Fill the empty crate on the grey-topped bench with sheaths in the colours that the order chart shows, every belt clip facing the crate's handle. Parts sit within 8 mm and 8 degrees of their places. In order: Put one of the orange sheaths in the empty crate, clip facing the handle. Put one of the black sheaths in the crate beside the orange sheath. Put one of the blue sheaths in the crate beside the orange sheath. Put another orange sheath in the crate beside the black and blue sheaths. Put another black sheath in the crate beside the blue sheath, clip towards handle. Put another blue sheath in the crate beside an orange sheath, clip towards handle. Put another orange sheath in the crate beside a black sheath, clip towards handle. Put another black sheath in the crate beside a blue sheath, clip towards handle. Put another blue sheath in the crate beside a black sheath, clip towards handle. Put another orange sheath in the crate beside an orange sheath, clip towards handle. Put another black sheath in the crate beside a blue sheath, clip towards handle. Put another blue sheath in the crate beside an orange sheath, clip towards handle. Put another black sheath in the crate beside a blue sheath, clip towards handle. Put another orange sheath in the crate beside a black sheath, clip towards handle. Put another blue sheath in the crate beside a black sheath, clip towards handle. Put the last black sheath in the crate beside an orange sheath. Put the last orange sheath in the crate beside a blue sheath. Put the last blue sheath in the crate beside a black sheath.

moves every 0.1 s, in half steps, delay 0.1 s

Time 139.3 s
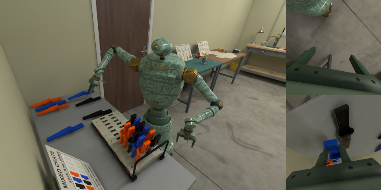C529 R381669546461586466555492417035e436581617 L597726454500600501593500462110e656651491

R485452407498516481500
R496456403497518483500
R505462401499518484500
R514466401499516482500
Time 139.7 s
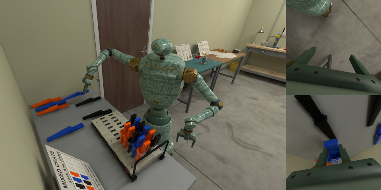C529 R379659525470590470541484410035e425586606 L597726454500600501593500462110e656651491

R523468401498518481500
R531470402497518483500
R539470406498518481500
R544470408498520481500
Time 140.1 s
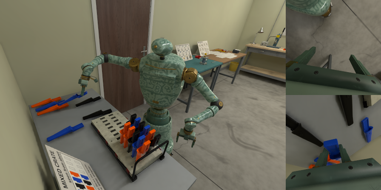C529 R385653503479594472526478406035e415598591 L597726454500600501593500462110e656651491

R550470409498520481500
R558470412497520479500e487538408
R563470414497520479500
R568470419498520479500
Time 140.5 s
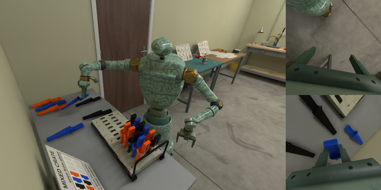C529 R397646483491596473506473404035e411610570 L597726454500600501593500462110e656651491

R571472422498520479500
R573470426497520479500
R579470428497520479500
R581472429497520479500
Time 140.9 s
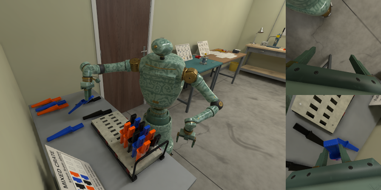C529 R413640466502596473486473405035e412612551 L597726454500600501593500462110e656651491

R582474430497520479500
R583474433497520479500
R584474435497520479500
R586476436497520479500e535514428
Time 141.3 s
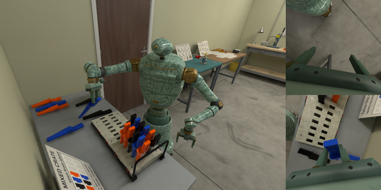C529 R432634450513594470467476409035e416613534 L597726454500600501593500462110e656651491

R587478434497520479500
R586480432497520479500
R586480432495520478500e541496439
R584482431495520478500e546500442
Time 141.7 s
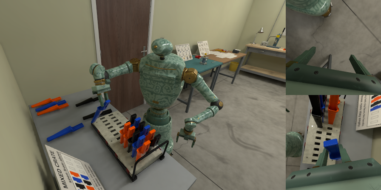C529 R451630435524591466450482416035e425615518 L597726454500600501593500462110e656651491

R583486428497520479500
R579490428497520479500e553502447
R571492431495522478500
R560494441496524476500
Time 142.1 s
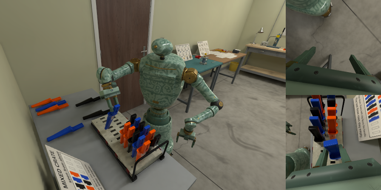C529 R469627419533585460435490425035e437614505 L597726454500600501593500462110e656651491

R547498455496524476500
R530502472496518480500
R512502488
hold
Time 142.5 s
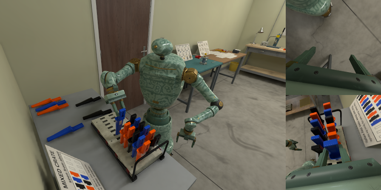C529 R479627411540579453423500436035e445618499 L597726454500600501593500462110e656651491

hold
hold
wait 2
R498498504
hold
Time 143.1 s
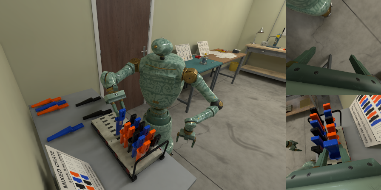C529 R478627411540579453423500436035e446618499 L597726454500600501593500462110e656651491

hold
hold
R509512491
R517524481500502500505
R513524486
